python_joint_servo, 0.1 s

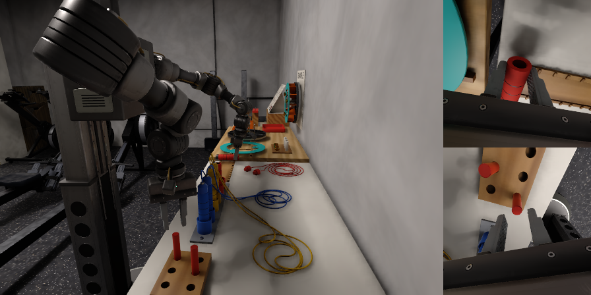R joints 88 60 -124 133 -63 -24 -137, 316 -368 129, -1 0 -100, -91 -42 1, 33. L joints 72 48 -108 71 -66 1 -71, 470 473 37, -17 2 -98, -10 -100 0, 32. Torso joints 835. Base. Camera 473 -924 474, -6 96 -26, 100 5 -2
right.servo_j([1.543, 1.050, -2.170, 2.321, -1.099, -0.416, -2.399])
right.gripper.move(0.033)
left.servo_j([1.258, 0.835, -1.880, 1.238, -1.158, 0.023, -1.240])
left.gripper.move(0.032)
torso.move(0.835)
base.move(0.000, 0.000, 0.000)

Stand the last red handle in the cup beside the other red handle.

right.servo_j([1.543, 1.052, -2.170, 2.324, -1.099, -0.419, -2.399])
left.servo_j([1.285, 0.935, -1.827, 1.486, -1.128, -0.061, -1.170])
left.gripper.move(0.027)
